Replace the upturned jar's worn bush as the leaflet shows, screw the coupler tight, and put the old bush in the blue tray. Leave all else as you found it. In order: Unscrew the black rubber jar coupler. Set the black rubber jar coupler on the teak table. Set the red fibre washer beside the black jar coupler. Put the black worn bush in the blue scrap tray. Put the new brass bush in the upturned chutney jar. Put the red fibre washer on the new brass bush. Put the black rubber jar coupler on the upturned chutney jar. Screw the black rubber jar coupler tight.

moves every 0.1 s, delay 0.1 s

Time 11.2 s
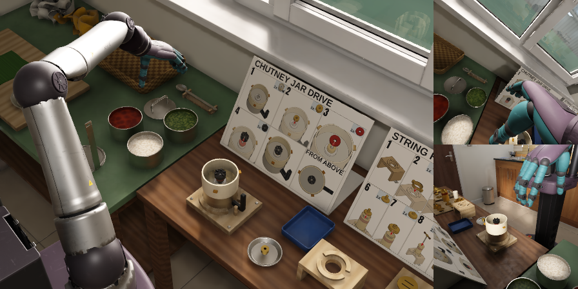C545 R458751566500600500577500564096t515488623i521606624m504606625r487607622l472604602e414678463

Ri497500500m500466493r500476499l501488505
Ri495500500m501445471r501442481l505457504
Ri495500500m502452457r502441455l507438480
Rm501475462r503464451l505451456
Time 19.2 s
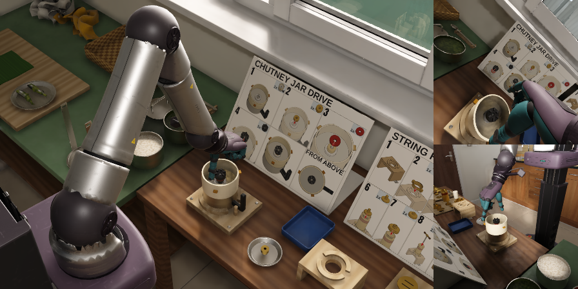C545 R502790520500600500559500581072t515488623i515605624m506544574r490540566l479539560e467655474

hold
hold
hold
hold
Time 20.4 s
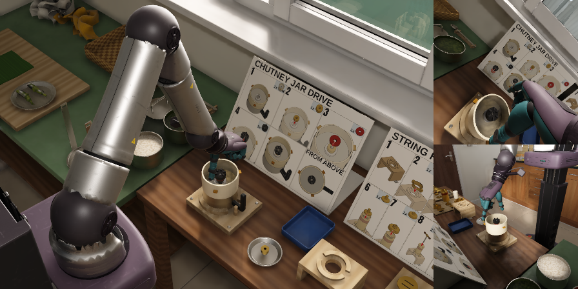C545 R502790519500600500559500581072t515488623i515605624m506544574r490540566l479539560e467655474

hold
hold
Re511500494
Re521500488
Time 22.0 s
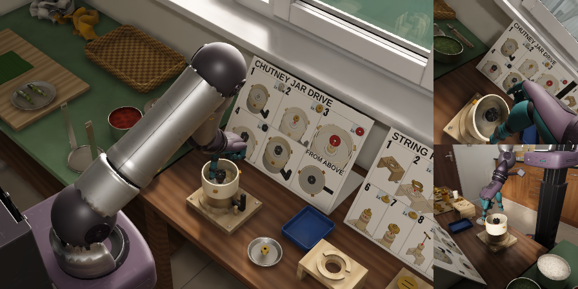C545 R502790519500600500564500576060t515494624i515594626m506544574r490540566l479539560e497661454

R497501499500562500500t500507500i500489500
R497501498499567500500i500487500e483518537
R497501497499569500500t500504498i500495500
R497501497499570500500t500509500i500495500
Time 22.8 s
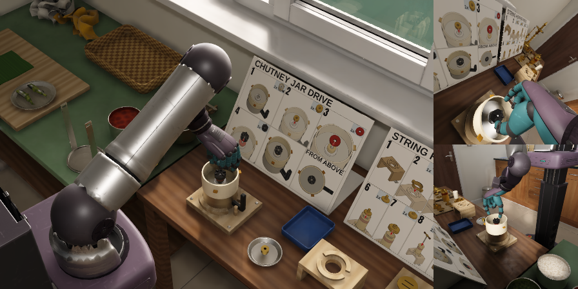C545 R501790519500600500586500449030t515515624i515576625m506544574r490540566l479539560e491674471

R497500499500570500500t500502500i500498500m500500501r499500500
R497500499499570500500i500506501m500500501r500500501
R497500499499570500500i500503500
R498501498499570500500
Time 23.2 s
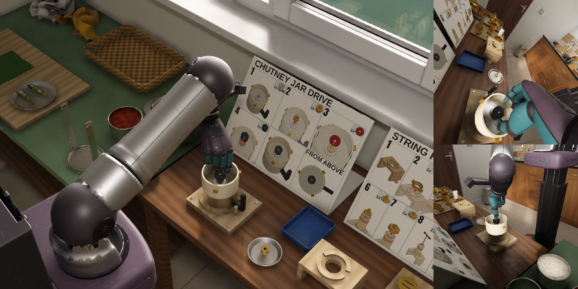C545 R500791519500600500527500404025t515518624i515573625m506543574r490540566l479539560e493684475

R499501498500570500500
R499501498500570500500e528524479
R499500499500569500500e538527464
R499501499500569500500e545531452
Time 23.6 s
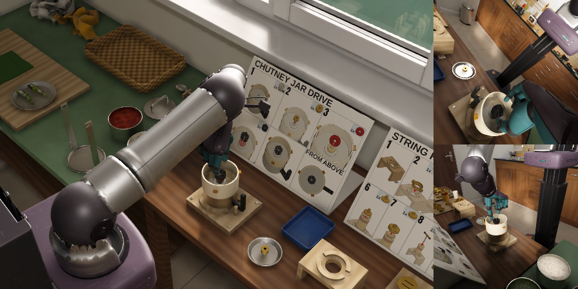C545 R499791519500600500453500412026t515518624i515575625m506543574r490540567l479539560e498693472

R500503498500567500500e546531442
R500507498500553500500e537532448
R500513499501534500500
R500518500
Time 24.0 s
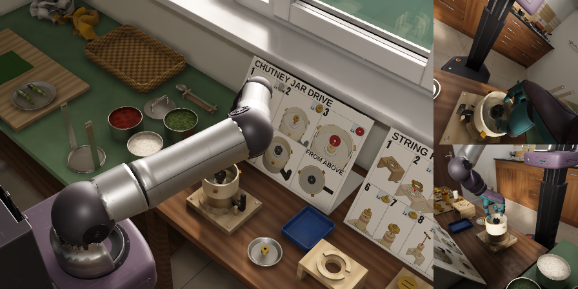C545 R499793519500600499408500460026t515518624i515575625m506543574r490540567l479539560e512702457

R500521500
R500517499
R500510498
hold
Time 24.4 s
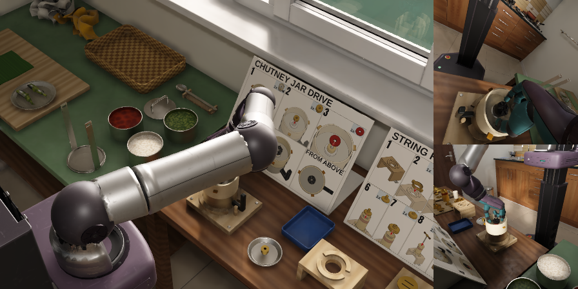C545 R499799519500600500405500468026t515518624i515575625m506543574r490540567l479539560e514708453

hold
hold
hold
hold
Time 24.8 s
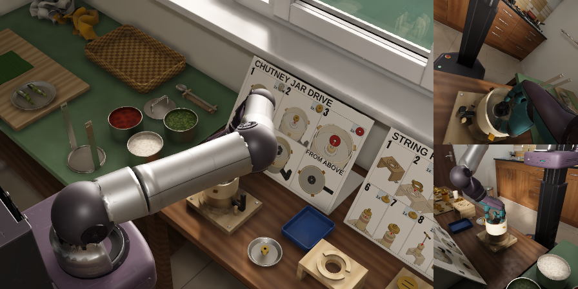C545 R499799519500600500405500468026t515518624i515575625m506543574r490540567l479539560e514709453

Rt500505500i500496500
R499499498
Rt500505500i500496500
R499499498500499500500t500504500i500496500
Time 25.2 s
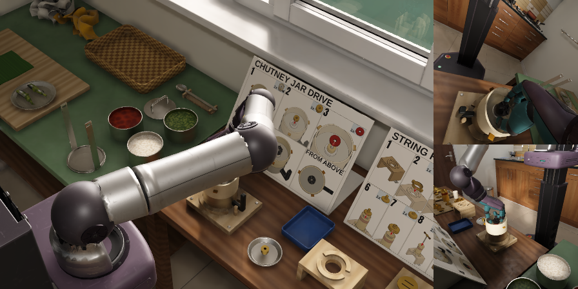C545 R499799519500600500405500468020t515523624i515571625m506543574r490540567l479539560e514709453

R499499499500491501500t500504500i500496500
R499500499500479500500t500504500i500496500
R499500499500460500500t500504499i500495499r500500499
R499500499500443500500t501514496i502485496m500500497r500500497l500500498
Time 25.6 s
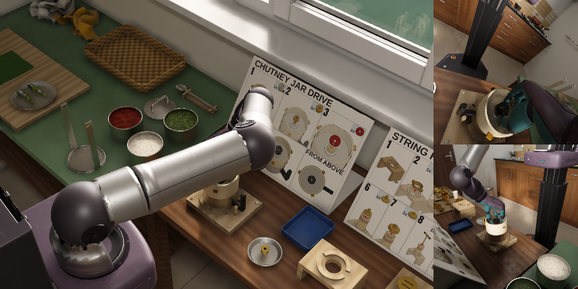C545 R499799519500600500410500457016t516526625i515569626m506543574r490540567l479539560e513709455

R499499499500431500500t501524492i503476492l500500497
R499499499499426500500t501526490i504474490m500500497r500500497
R499498498499424499500t501527491i505473490m500500497r500500497l501501497
R499498498499423499500t500526491i505473490m500500497r500500497
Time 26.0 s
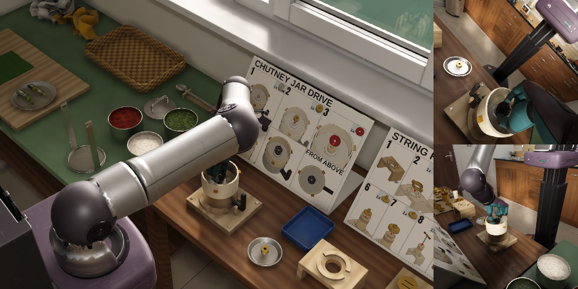C545 R499800519500600501460501408013t517528624i515567625m506543571r490540563l479539557e506708466

R500498498499423499500m500500497r500500497l501501498
R501498499500423499500t503527491m500500497r500500497l500500498
R500498499500423500500
R500498499500423500500m500500497r500501497l500500498
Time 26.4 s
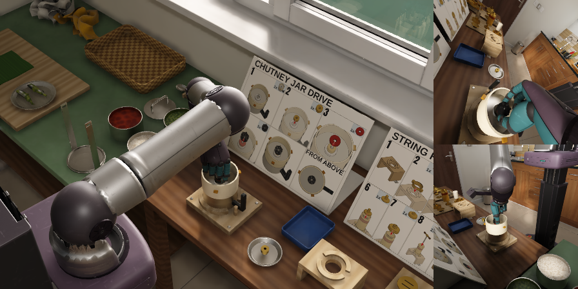C545 R499800519500600501541501409013t514528624i517567625m506544567r490540560l479540554e501700471

R500499498499423500500
R500499498500423499500
R500499498500424499500t505527490m500501498r499501499l500501499
R499499498500424500500e512469470
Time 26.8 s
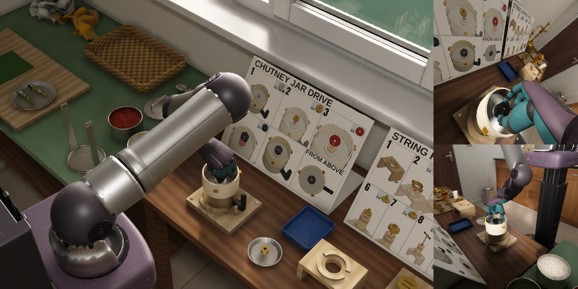C545 R499799519500600500595500470013t514527624i517567625m507544564r490541557l479540552e501689468

R499498498500424500500
R499499499500423500500r500501499l500501499
R499498499501423500500e519479455
R499499499501423500500
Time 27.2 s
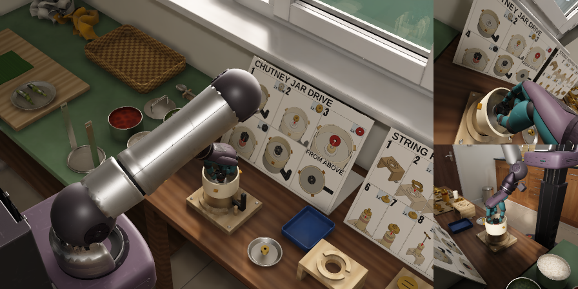C545 R499799519500600499586500550014t516527624i517567625m506545563r490542556l478542551e505679458

R499499498501424500500
R499499498501423500500
R499499498501423500500
R501499498500423500500e519519472
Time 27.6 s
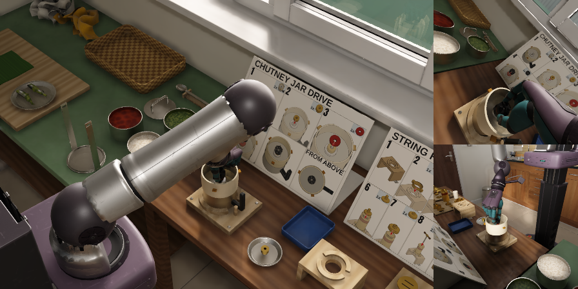C545 R499799519500600500521500598014t516527624i517567625m506545563r490542556l478542551e511675445

R501500498500424500500
R501499498500424501500e511531500
R501499498500424501500
R500499498500424501500
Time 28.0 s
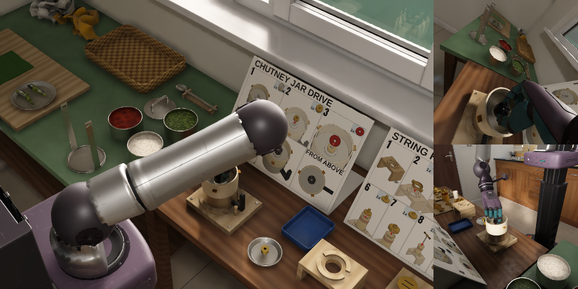C545 R499799519501600500441501581014t516527624i517567625m506545563r490542556l478542551e516681439

R500499499500424501500
R500499499499424501500
R500499498499423501500
R500499499499423500500
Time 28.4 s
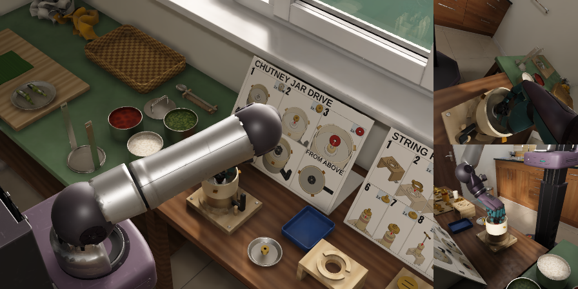C545 R499799519501600501401501511013t517528624i517567625m506545563r490542556l478542551e515692449

R499499499499424500500
R499498499499428500500
R499498500499447500500
R499498500499469500500
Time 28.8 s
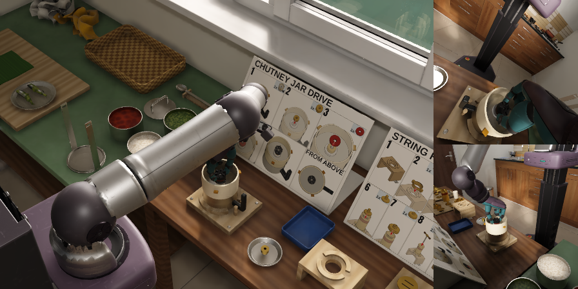C545 R499799519500600501424501435013t517528624i517567625m506545563r490542556l478542551e506699465

R500499499
hold
hold
hold
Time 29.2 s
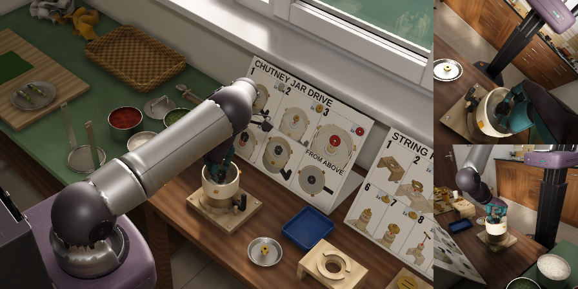C545 R499799519500600500437500423013t517528624i517567625m506545563r490542556l478542551e502699470

Rt502521493i501480493r500501500
Rt501507498i500493498r500501500
Rt500499500i501501500r500499500
R500499499500502500500t500497500i501503500r500499500
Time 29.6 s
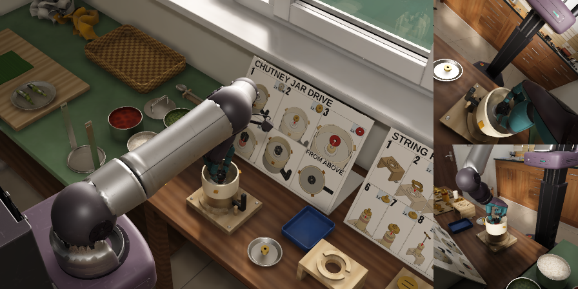C545 R499799519500600500437500423015t517527624i516568625m506545563r490543556l478542551e502699470

R500499499500510500500t500495500i501504500
R500499499500521500500t499493500i499506500m500499505r500499504l500498504
R500499499500539500500t499495500i499504500m500500506l500499503
R500499499500556500500t499498500i498501500m500500507r500499507l501498506
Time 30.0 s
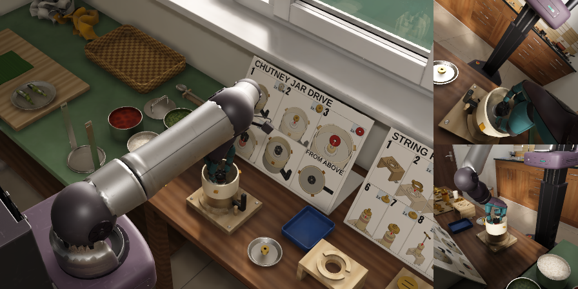C545 R499799519500600500427500431023t516521624i517574625m507544566r490541558l478541553e503700469

R500499498500568500500t499500500m500500506l501500503
R500498498501574500500m500499505r500500504l500500503
R500498499501577500500r500500502l500500502
R500498499501578501500r500500502
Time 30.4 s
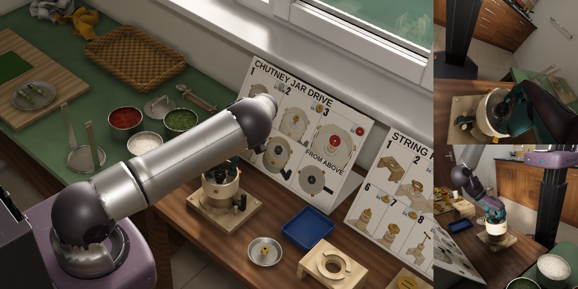C545 R499800519501600500400501495024t515520624i515574625m507543573r490540564l478540557e511696457

R501498499501578501500
R501498498501578501500l500500501
R501498498501577500500
R500498498501577500500
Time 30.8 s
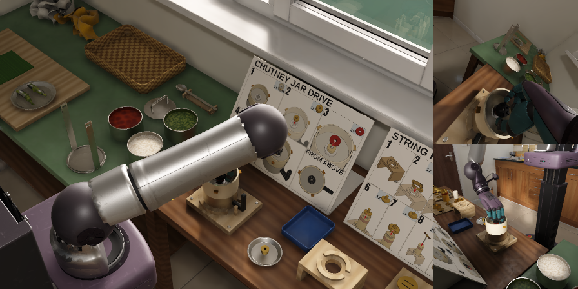C545 R499799519500600499429501571024t515520624i515574625m507543574r490540566l478540559e516686442

R500499498501577500500l501499501
R501499497501578500500e484477517
R501499496500578499500e481484529
R501499496500578499500
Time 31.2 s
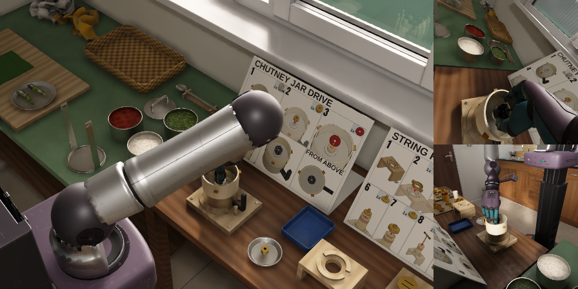C545 R499799520498600500505500600024t515519624i515574625m507543574r490540566l479539560e513677440

R501500495499577499500
R500500495498577499500e477506548
R499500495498577499500e477514549
R498499495498577499500e479522546
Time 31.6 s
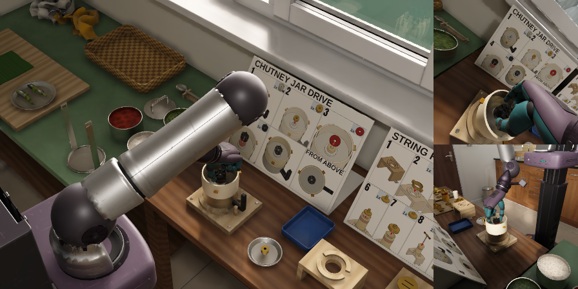C545 R500799519498600501578500563024t515519624i515574625m507543574r490540566l479539560e507676452

R497499496498577499500e482527541
R497499497498577499500e485532536
R496499497498577500500
R496500498498577500500
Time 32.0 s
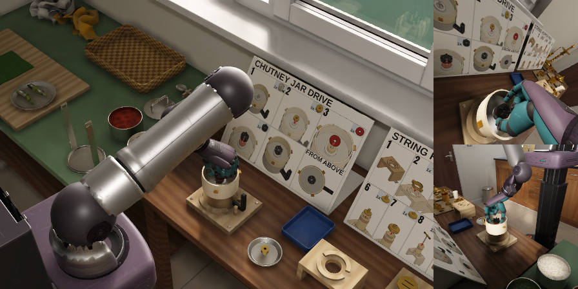C545 R500799519500600501599500485024t515520624i515574625m507543574r490540566l479539560e502683464

R496500498499577500500
R497499499499576500500
R497499499499576501500
R498499499499576501500
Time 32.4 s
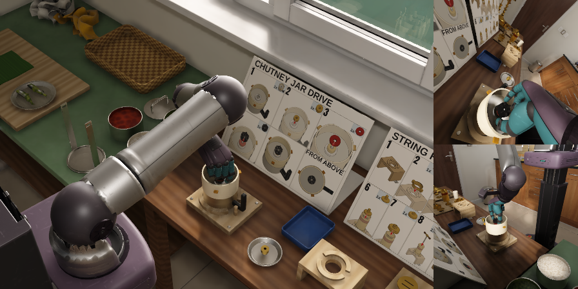C545 R499799519501600501555500417024t515520624i515574625m507543574r490540566l479539560e500694471

R499499499500577501500
R500499499500577501500
R500499499500577501500
R500499499500576501500
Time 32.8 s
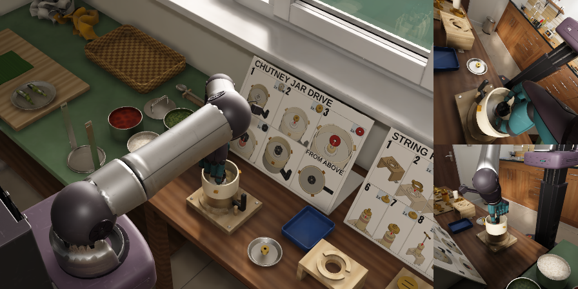C545 R499799519500600500475501403024t515520624i515574625m507543574r490540566l479539560e502703471

R500499500500576501500
R501499500500573501500
R501498499500554501500
R500498499500532501500
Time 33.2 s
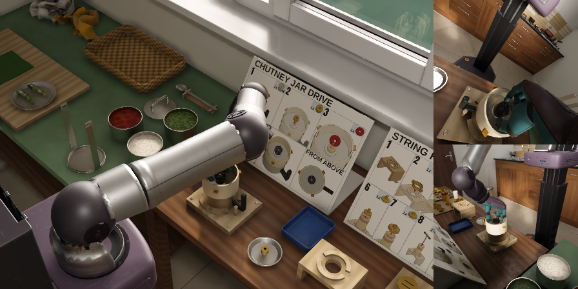C545 R499799519500600500413500451024t515520624i515574625m507543574r490540566l479539560e510707460

hold
hold
hold
hold
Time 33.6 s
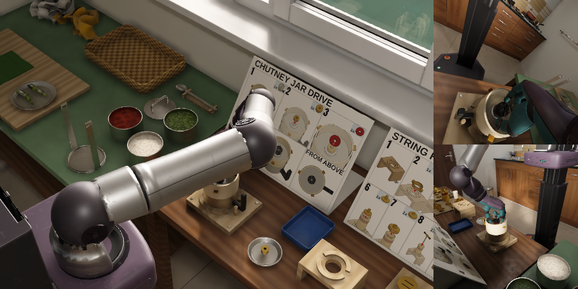C545 R499799519500600500405500468024t515520624i515574625m507543574r490540566l479539560e514707454

Rt500505500i500496500
hold
Ri500496500
Rt500504500i500496500
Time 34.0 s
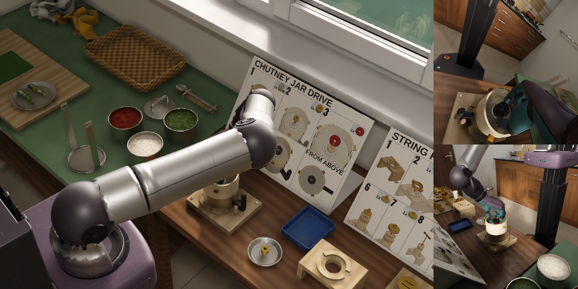C545 R499799519500600500405500468018t515524624i515571625m507543574r490540566l479539560e514707454

Ri500496500
Rt500499500i500495500
Rt500503499i500496499
Rt501512497i501489497m500500498r500500498l500501498
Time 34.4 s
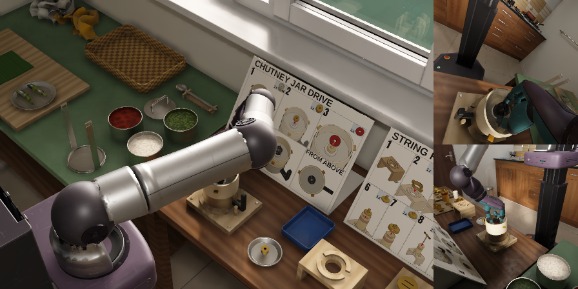C545 R499799519500600500405499468017t515524624i515568626m507543574r490540566l479539560e514707454

Rt501519495i502483495m500500497r500500497l501500497
Rt502520494i503482494m500500497l501500497
R500499499500498500500i503481494m500500497r500500497l501500497
R500499499500490500500t502519495m500500497r500500497
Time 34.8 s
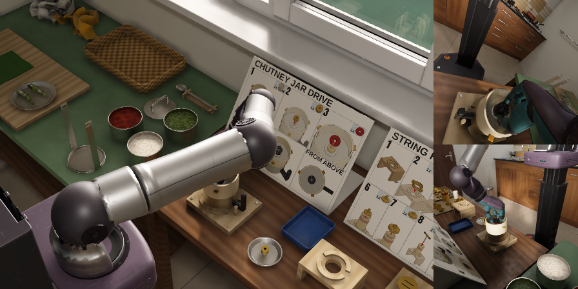C545 R499799519500600500405500468014t515527624i515567625m507543571r490540563l479539557e514707454

R500499499500479500500m500500497r500500497l500500498
R500500499501460499500m500500497r500500497l500500498
R499500498501444499500
R499499498500432499500m500500497r500501497l500501498
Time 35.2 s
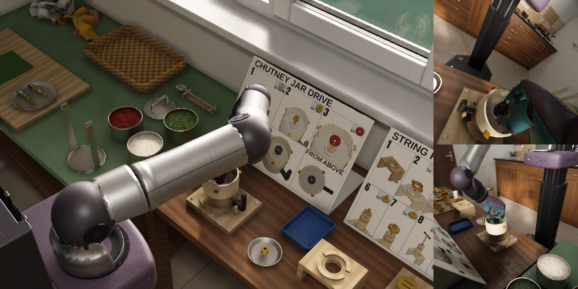C545 R499799519500600500417500445013t516527624i515567625m507543567r490540559l479539554e511707458

R500499498499426500500
R500499499499424500500
R500499499499423500500t500519494m500501498r499501499l500501499
R500499499500423499500
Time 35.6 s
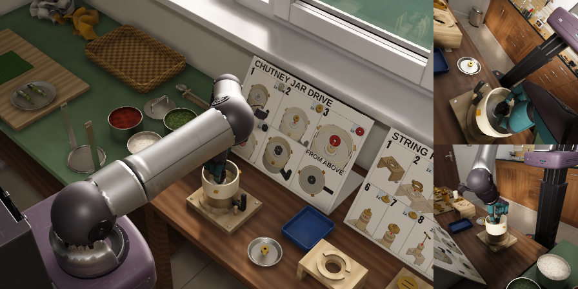C545 R499799519499600501480500402013t516527624i515567625m507543564r490541557l479540552e503705469

R501499499500423499500
R500499499500423499500m500501499r500501499l500501499
R500499499500423499500
R500499499500423499500
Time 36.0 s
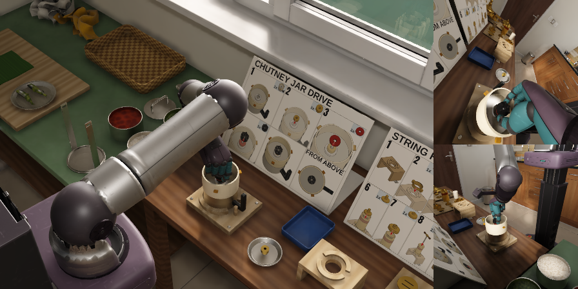C545 R499799519500600500560501420014t515527624i515567625m507545563r490542556l478542551e500696471

R500499498500423500500
R500499498500423500500
R500499498500424500500e512468470
R499499499500424500500
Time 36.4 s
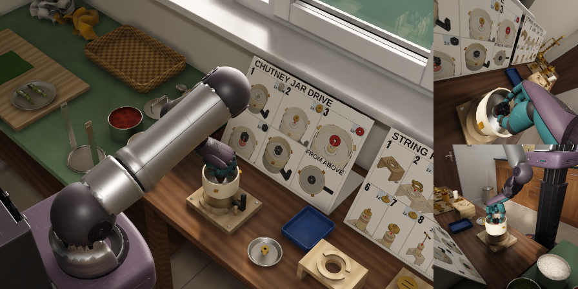C545 R499799519500600500600500491015t514527624i515567625m507545562r490542556l478542551e501684467

R499499499500424500500
R498499499500423500500e519481456
R498500498501423500500
R499500498501423500500
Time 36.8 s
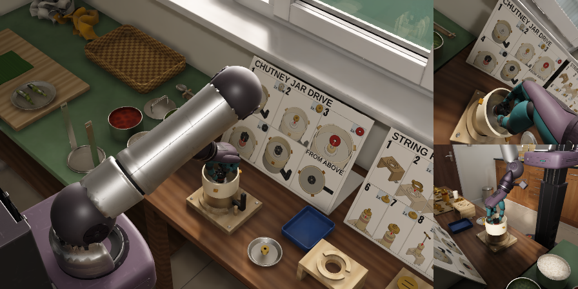C545 R499799519500600499574501567015t514526624i515567625m507545562r490542556l478542551e505676456

R499499498501423500500
R499499498501423500500
R500500498500424500500
R501500497500424500500e519530482
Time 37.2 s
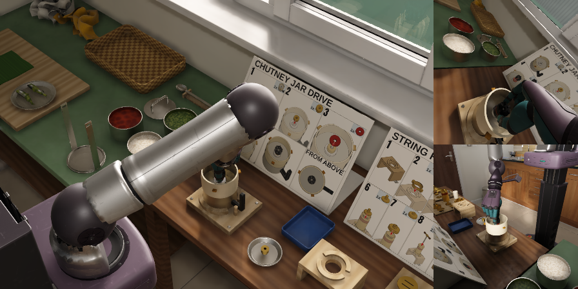C545 R499799519500600500500500600015t514526624i515566625m507545562r490542556l478542551e511675442

R501500497500424500500
R501500498500423501500
R500499498500423501500
R500499498499424501500
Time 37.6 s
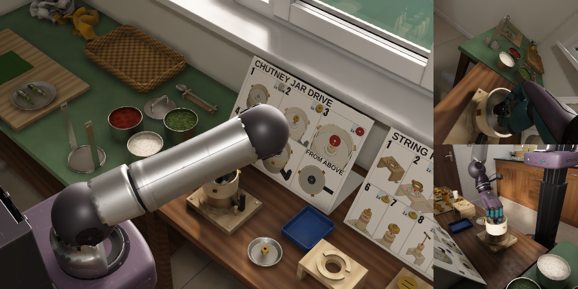C545 R499799519501600500426501567015t515526624i515567625m507545562r490542556l478542551e516684439

R500499498499424501500
R500499499499424501500
R499499499499424500500
R499499500499424500500
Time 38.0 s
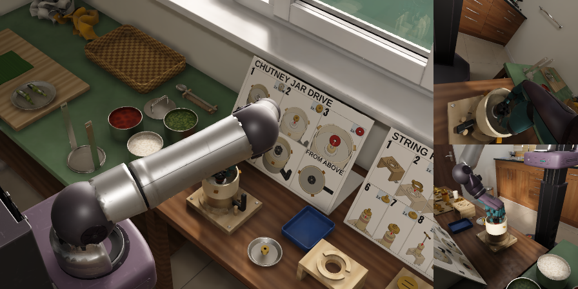C545 R499799519500600501400500490014t515527624i515567625m507545562r490542556l478542551e514695452

R499499500499427500500
R499499500499446500500
hold
hold
